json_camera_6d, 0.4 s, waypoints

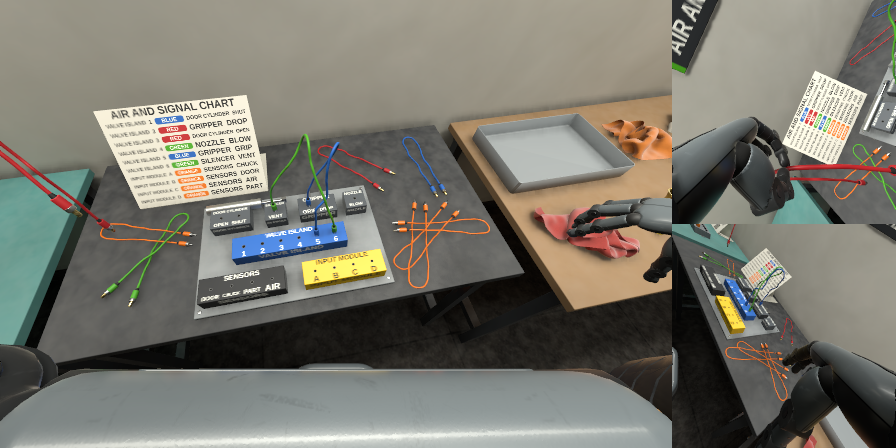R 474 45 451, 1 53 85, -64 -65 41, 96, tips 17 -13 122, 29 106 123, 6 107 125, -18 104 122. L -531 -158 357, -34 46 82, -15 83 -53, 0, tips 17 -36 108, 24 -52 110, 6 -45 64, -14 -43 56. Base. Head 0 57. Camera 715, 0 -54 -84
{"right": {"position": [0.474, 0.045, 0.451], "rotation": [-0.767, 0.546, -0.335, -0.641, -0.647, 0.412], "gripper": 0.096, "thumb": [0.017, -0.013, 0.122], "index": [0.029, 0.106, 0.123], "middle": [0.006, 0.107, 0.125], "ring": [-0.018, 0.104, 0.122]}, "left": {"position": [-0.531, -0.158, 0.357], "rotation": [0.930, 0.300, 0.213, -0.148, 0.834, -0.532], "gripper": 0.000, "thumb": [0.017, -0.036, 0.108], "index": [0.024, -0.052, 0.110], "middle": [0.006, -0.045, 0.064], "ring": [-0.014, -0.043, 0.056]}, "base": [0.000, 0.000, 0.000], "head": [-0.001, 0.999]}

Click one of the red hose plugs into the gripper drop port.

{"right": {"position": [0.474, 0.045, 0.451], "rotation": [-0.766, 0.548, -0.335, -0.642, -0.648, 0.410], "gripper": 0.096, "thumb": [0.016, -0.013, 0.122], "index": [0.029, 0.106, 0.123], "middle": [0.006, 0.107, 0.125], "ring": [-0.018, 0.107, 0.121]}, "left": {"position": [-0.531, -0.158, 0.357], "rotation": [0.930, 0.300, 0.213, -0.148, 0.834, -0.532], "gripper": 0.001, "thumb": [0.019, -0.043, 0.105], "index": [0.023, -0.045, 0.105], "middle": [0.006, -0.045, 0.064], "ring": [-0.013, -0.043, 0.056]}, "base": [0.000, 0.000, 0.000], "head": [0.000, 0.999]}
